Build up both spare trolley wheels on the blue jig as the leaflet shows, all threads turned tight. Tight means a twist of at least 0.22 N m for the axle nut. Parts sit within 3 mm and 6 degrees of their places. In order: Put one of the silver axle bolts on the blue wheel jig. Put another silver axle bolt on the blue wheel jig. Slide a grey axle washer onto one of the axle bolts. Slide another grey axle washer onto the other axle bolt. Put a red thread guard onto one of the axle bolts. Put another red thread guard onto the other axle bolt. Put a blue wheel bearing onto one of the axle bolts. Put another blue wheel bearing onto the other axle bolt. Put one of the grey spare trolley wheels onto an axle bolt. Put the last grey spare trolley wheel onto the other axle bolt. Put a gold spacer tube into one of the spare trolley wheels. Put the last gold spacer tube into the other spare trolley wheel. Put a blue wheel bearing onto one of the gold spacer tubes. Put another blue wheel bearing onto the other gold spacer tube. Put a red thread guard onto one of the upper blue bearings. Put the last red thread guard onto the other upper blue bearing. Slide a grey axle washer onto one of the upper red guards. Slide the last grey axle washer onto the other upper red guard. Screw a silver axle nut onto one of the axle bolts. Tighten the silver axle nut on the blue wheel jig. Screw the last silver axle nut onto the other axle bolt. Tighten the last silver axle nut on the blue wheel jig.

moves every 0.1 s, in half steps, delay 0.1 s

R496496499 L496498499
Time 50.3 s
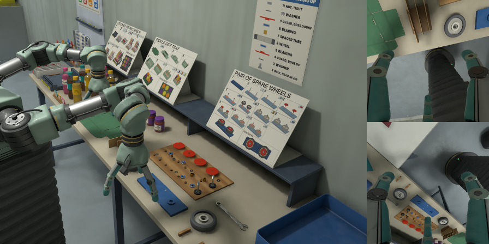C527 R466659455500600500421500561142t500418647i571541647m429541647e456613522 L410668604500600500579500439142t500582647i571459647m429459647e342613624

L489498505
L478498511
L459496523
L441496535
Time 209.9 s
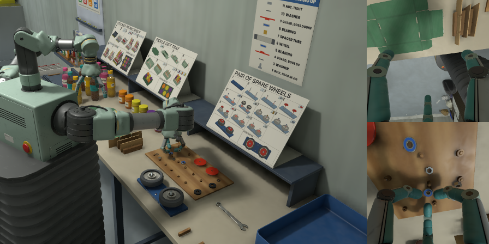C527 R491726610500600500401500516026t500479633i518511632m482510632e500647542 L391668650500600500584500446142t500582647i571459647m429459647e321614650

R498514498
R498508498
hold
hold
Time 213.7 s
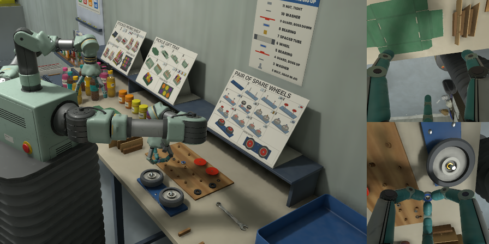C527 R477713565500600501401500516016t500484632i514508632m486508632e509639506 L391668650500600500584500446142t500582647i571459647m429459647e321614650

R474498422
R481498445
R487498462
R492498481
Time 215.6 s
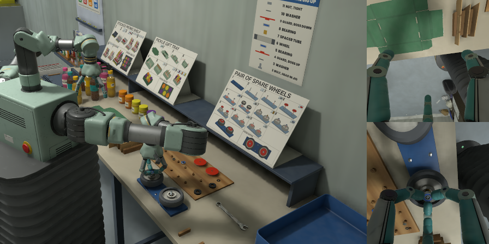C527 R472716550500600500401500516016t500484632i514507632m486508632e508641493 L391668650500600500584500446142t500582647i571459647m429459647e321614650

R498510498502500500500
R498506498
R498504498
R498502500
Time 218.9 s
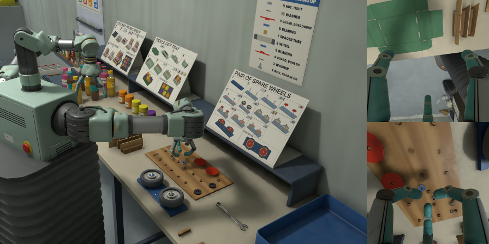C527 R503717588499600500404499526026t500479632i519510632m482511632e508640518 L391668650500600500584500446142t500582647i571459647m429459647e321614650

R510532513
R503516504
hold
hold
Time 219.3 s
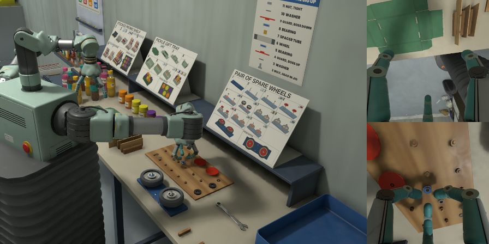C527 R505723591499600500404499528026t500479632i519510632m482511632e507644522 L391668650500600500584500446142t500582647i571459647m429459647e321614650

hold
R498504500
R500512498
R500520498e496506512
R498520498
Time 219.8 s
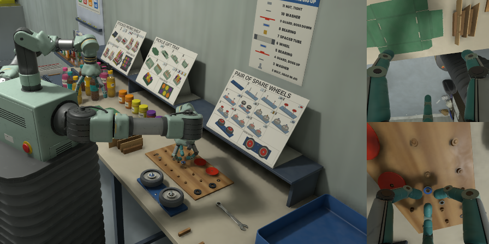C527 R506724591500600500404499528026t500479632i519510632m482511632e507645522 L391668650500600500584500446142t500582647i571459647m429459647e321614650

R498520500
R496518499
R498514500
R498508500
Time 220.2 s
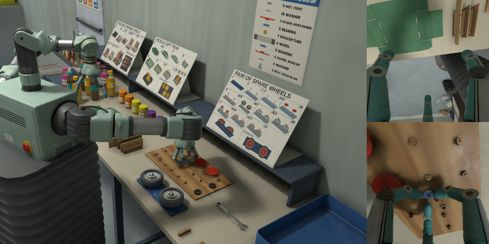C527 R506728591500600500404499528026t500479632i519510632m482511632e506646523 L391668650500600500584500446142t500582647i571459647m429459647e321614650

R498502498
hold
hold
hold
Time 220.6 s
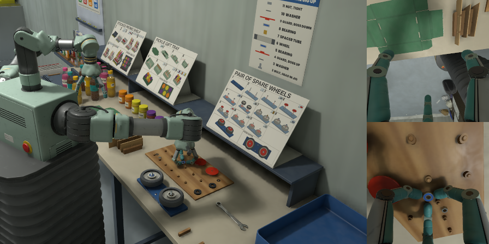C527 R506729591500600500404499528026t500479632i519510632m482511632e506647523 L391668650500600500584500446142t500582647i571459647m429459647e321614650

Rt500504500i496498500m503498500
Rt500505500m504498500
Ri496498500m504498500
Rt500504500i496498500m504498500
Ri496498500m504497500
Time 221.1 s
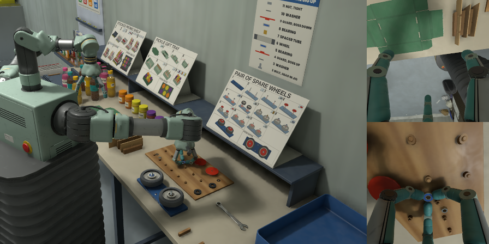C527 R506729591500600500404499528018t500484632i515509633m485509632e506647523 L391668650500600500584500446142t500582647i571459647m429459647e321614650

Rt500498500i501500500m501499500
Rt500501499i497498498m503498498
Rt500502498i495497496m504498497
Rt500503498m504498497
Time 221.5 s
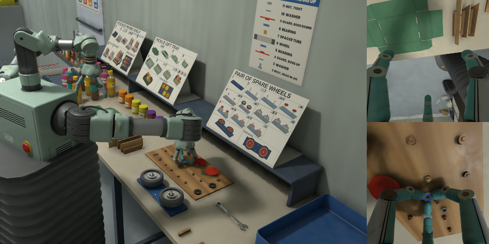C527 R506729591500600501404499528016t500483632i514508633m486508633e506647523 L391668650500600500584500446142t500582647i571459647m429459647e321614650

R498492500t500504498i494497497m505497497
R498484500i494496496m506497496
R498470500t500505498i493496496
R498460498i494496496
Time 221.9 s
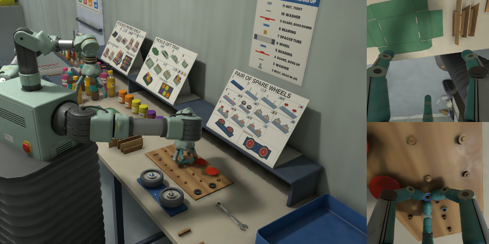C527 R506729591500600500404499528016t500484632i514508632m486507632e506646523 L391668650500600500584500446142t500582647i571459647m429459647e321614650

R497446496
R496436487
R491434462
R487442432
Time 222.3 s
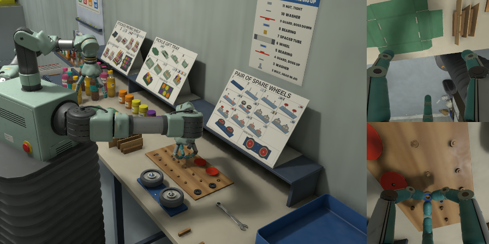C527 R506720590500600501404500528016t500484633i513508632m486507632e507642522 L391668650500600500584500446142t500582647i571459647m429459647e321614650

R483462403
R480482388
R477496380498500500500
R477498380
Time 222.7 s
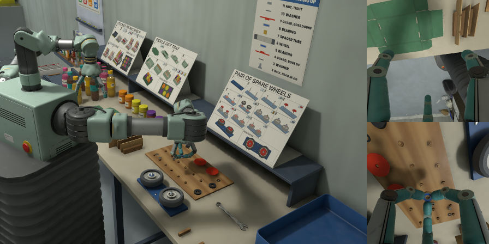C527 R503713576500600501404500528016t500484633i513508632m486507632e509638506 L391668650500600500584500446142t500582647i571459647m429459647e321614650

R477498382
R477498382
R475500382
R477498380
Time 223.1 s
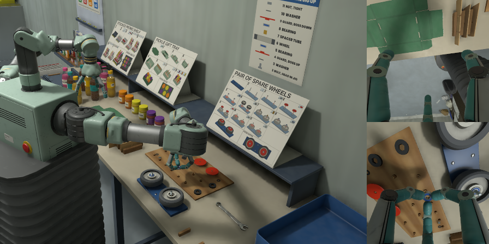C527 R499713554500600500404500528016t500484633i513508632m486507632e507638485 L391668650500600500584500446142t500582647i571459647m429459647e321614650

R477498382
R479498386
R479498402
R482498421
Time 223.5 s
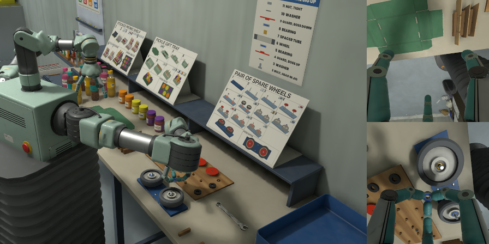C527 R496713532500600500404500528016t500484633i513508632m486507632e500638464 L391668650500600500584500446142t500582647i571459647m429459647e321614650

R487498446
R493498465
R494498481t500505496i495495497m507498496
hold
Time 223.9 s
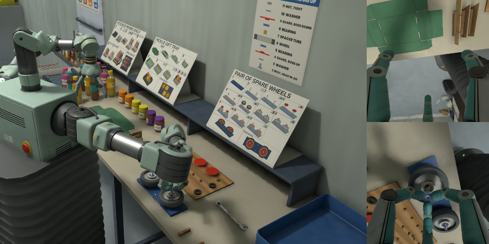C527 R493713521500600500404500528016t500484633i513508632m486507632e494637452 L391668650500600500584500446142t500582647i571459647m429459647e321614650

hold
hold
hold
R498498500
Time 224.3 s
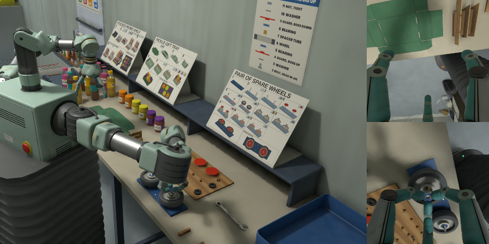C527 R493713520500600500404500528016t500484632i514508633m487508632e493637451 L391668650500600500584500446142t500582647i571459647m429459647e321614650

R498502500
R498504500
R498504500
R498504500
R498504500
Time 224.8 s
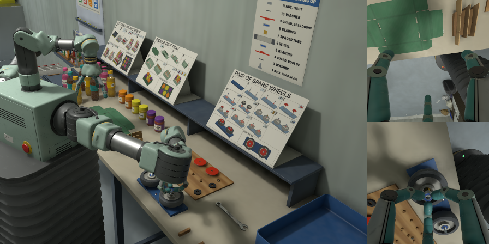C527 R493714520500600500404500528016t500484632i514508633m487508632e493637452 L391668650500600500584500446142t500582647i571459647m429459647e321614650

R496506499
R496506499
R496508499
R498508500
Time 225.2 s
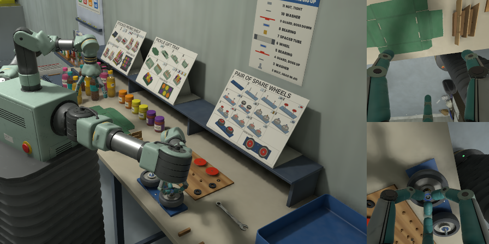C527 R493716520500600500404500528016t500484632i514508633m487508632e494637452 L391668650500600500584500446142t500582647i571459647m429459647e321614650

R498510500t500504497i494495495
R498508500
R498506500
R498502498
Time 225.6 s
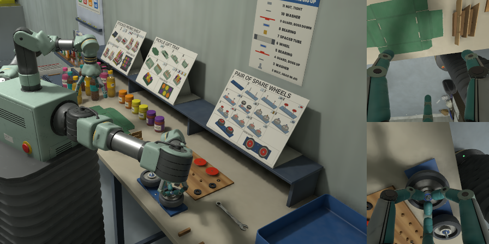C527 R493718520500600500404500528016t500484632i514508633m487508632e494638453 L391668650500600500584500446142t500582647i571459647m429459647e321614650

hold
R498498500
hold
Rt500505497i493495494
Rm507497496
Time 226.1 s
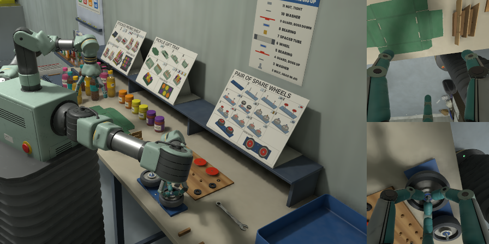C527 R493719520500600500404500528016t500484632i514508633m487508632e494638453 L391668650500600500584500446142t500582647i571459647m429459647e321614650

hold
hold
hold
Ri492494494m508497495
hold
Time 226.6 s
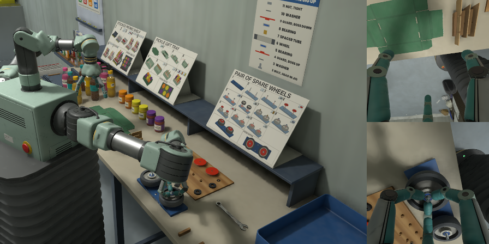C527 R493719520500600500404500528016t500484632i514508633m486508632e494638453 L391668650500600500584500446142t500582647i571459647m429459647e321614650

Rt500506497
hold
R496498499
Rt500506496i491494494m509496495
Rt500503498i495497497m505498498
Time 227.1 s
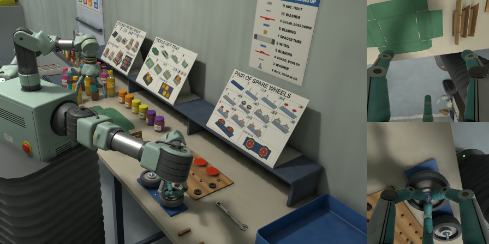C527 R493719520500600500404500528015t500484632i514508633m487508632e494638453 L391668650500600500584500446142t500582647i571459647m429459647e321614650

Rt500500499i499500500m501500500
Rt500498500i501501500m499501500
Rt500497500i503502500m497502500
Rt500496501i504502500m496502500
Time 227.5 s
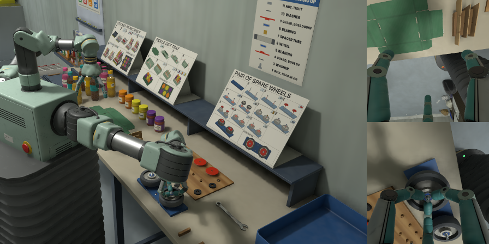C527 R493719520500600500404500528016t500484632i514508633m487508633e494638453 L391668650500600500584500446142t500582647i571459647m429459647e321614650

R498496500t500497500
Rt500498500
hold
R498490500
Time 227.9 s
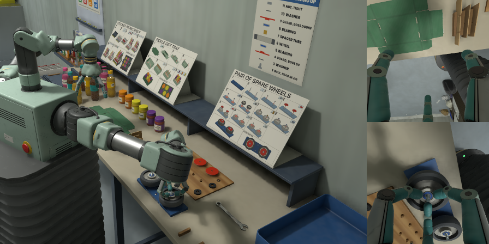C527 R493719520500600500404500528024t500480632i517510633m483510633e494638453 L391668650500600500584500446142t500582647i571459647m429459647e321614650

R496476499
R496456499e493502491
R496438499e491502491
R496440499e493504491
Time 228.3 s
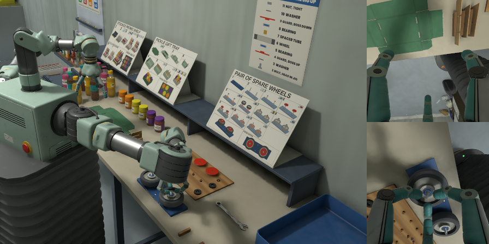C527 R493714520500600500404500528024t500480632i517510633m483510633e494637452 L391668650500600500584500446142t500582647i571459647m429459647e321614650

R498460500
hold
hold
hold
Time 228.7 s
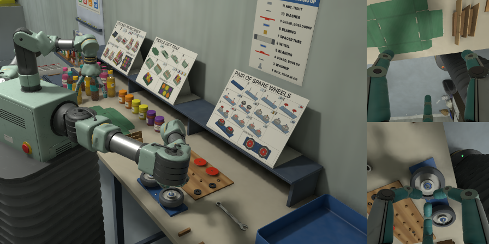C527 R493708520500600500404500528024t500480632i517510633m483510633e493638450 L391668650500600500584500446142t500582647i571459647m429459647e321614650

hold
Rt500498503i502501502m497501502
Rt500485511i514508510m486508510
Rt500468515i533519516m467519516
Rt500453512i546526512m454526512
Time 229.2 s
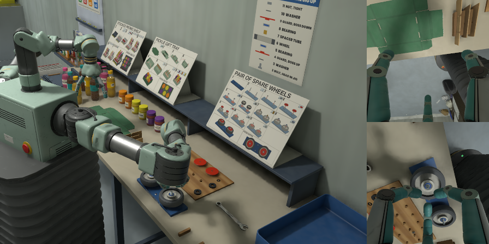C527 R493708520500600500404500528033t500475637i521512636m479512636e493638450 L391668650500600500584500446142t500582647i571459647m429459647e321614650

Rt500455503i540523503m460523503
Rt500470498
hold
hold
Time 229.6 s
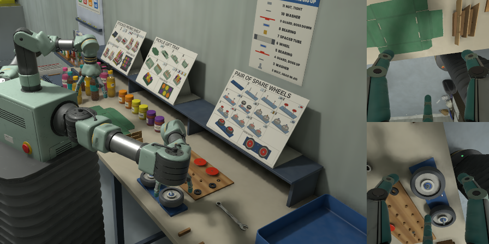C527 R493708520500600500404500528140t500423648i568539648m432539648e493638450 L391668650500600500584500446142t500582647i571459647m429459647e321614650

hold
R508496513t500512500i493496500m507496500
R522496529t500514500i490494500m510494500
R542496552t500512500i490495500m510495500
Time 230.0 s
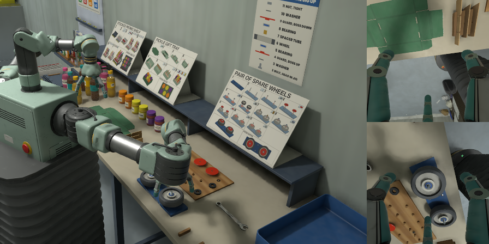C527 R494708521500600500404500528136t500425647i566538647m433538647e493638451 L391667650500600500584500446142t500582647i571459647m429459647e321614650

R552498565t500507500i491495500m509495500
R563498577t500505500i491495500m510495500
R568498582t500504500i491494500m509495500
R571496586t500505500i491495500m509495500
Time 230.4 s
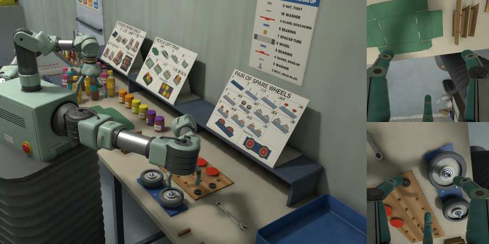C527 R505708533499600500404500528110t500436647i554532647m446531647e499637462 L391668650500600500584500446142t500582647i571459647m429459647e321614650

R571494588t500506500i491495500m509494500
R571494588t500508500i490495500m510494500e531492599
R571496588500502498500t500508500i491494500m510494500e527492602
R573496588t500508500i492495500m504498500e521492604
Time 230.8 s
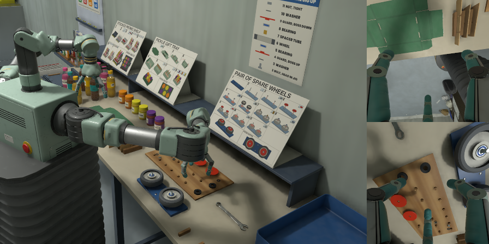C527 R518708549499600500404499528088t500444647i544525647m457525647e506637479 L391668650500600500584500446142t500582647i571459647m429459647e321614650

R571500586t500508500i496497500m504498500e514500607
R570512584t500508500i497498500m503498500e510508610
R563530577t500503500i494497499m506497499e503516603
R549546559t500516497i477487493m523487493
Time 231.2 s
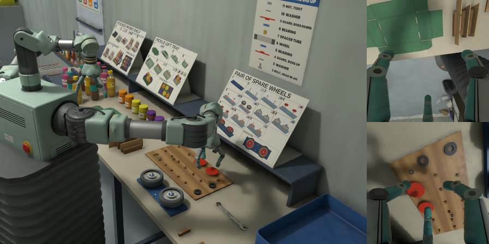C527 R532709565499600499404500529073t500453647i538522647m462522647e509636497 L391668650500600500584500446142t500582647i571459647m429459647e321614650

R533552541t500503499i496498499m504498499
R517546522t500501500i506503501m495503501
R509532511
R503514506i507504501
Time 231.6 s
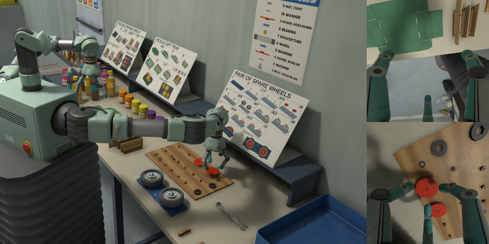C527 R538719573500600499404500529061t500458646i532518646m468519646e509641510 L391668650500600500584500446142t500582647i571459647m429459647e321614650

R500504502
hold
hold
hold
R496502497
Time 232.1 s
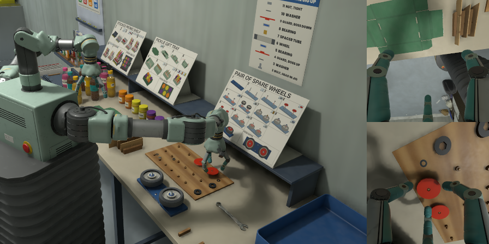C527 R539720573500600500404500529068t500458646i536521646m464521646e508642512 L391668650500600500584500446142t500582647i571459647m429459647e321614650

R494510497
R494522497
R496528499
R498522500
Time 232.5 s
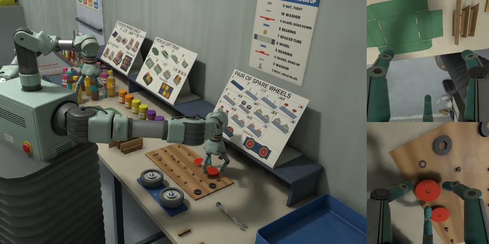C527 R538723573500600500404500529068t500458646i536521646m464521646e508643512 L391668650500600500584500446142t500582647i571459647m429459647e321614650

R498512500
hold
hold
hold
